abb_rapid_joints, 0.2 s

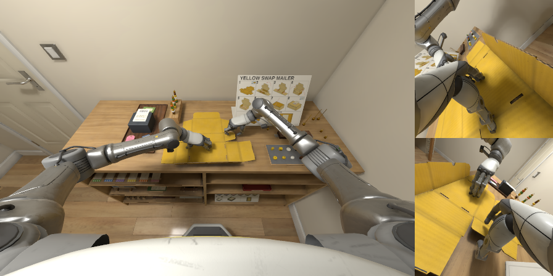R joints 41 33 -35 77 89 -73 -64, 654 -153 23, -1 14 -99, -3 99 14, 28, tips 14 19 125, 17 81 125, 7 47 79, -11 43 70. L joints 41 42 -64 108 62 -45 -30, 563 49 15, 21 -7 -97, 1 100 -7, 104, tips 8 14 131, 25 -108 136, 7 -113 135, -11 -113 131. Torso joints 835. Base. Head 0 52. Camera 129 -2 667, 61 0 -79, 0 -100 0
T_ROB_R: MoveAbsJ [41.2,33.3,-35.1,76.8,89.4,-73.3,-64.0], vmax, fine, tool0;
T_ROB_R: g_MoveTo 28.4;
T_ROB_R: Set_thumb [14.4,19.5,124.6];
T_ROB_R: Set_index [16.8,81.1,124.8];
T_ROB_R: Set_middle [6.9,47.1,78.6];
T_ROB_R: Set_ring [-10.7,43.4,70.1];
T_ROB_L: MoveAbsJ [40.7,41.9,-63.5,108.1,61.8,-44.8,-29.6], vmax, fine, tool0;
T_ROB_L: g_MoveTo 103.7;
T_ROB_L: Set_thumb [8.3,14.4,130.7];
T_ROB_L: Set_index [24.6,-107.9,136.0];
T_ROB_L: Set_middle [6.6,-112.7,135.4];
T_ROB_L: Set_ring [-11.3,-113.2,131.3];
Set_torso [835.1];
Set_base [0.0,0.0,0.0];
Set_head [0.0,51.9];

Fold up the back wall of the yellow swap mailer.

T_ROB_R: MoveAbsJ [41.4,31.4,-36.0,75.2,88.0,-72.1,-64.2], vmax, fine, tool0;
T_ROB_R: g_MoveTo 22.9;
T_ROB_R: Set_thumb [15.4,23.5,121.9];
T_ROB_R: Set_index [16.8,77.5,123.2];
T_ROB_R: Set_middle [6.9,47.3,80.6];
T_ROB_R: Set_ring [-10.7,43.6,71.6];
T_ROB_L: MoveAbsJ [40.7,41.4,-64.2,107.2,61.1,-45.5,-29.5], vmax, fine, tool0;
T_ROB_L: g_MoveTo 93.4;
T_ROB_L: Set_thumb [7.8,14.5,130.6];
T_ROB_L: Set_index [25.9,-97.4,138.0];
T_ROB_L: Set_middle [6.6,-112.0,135.2];
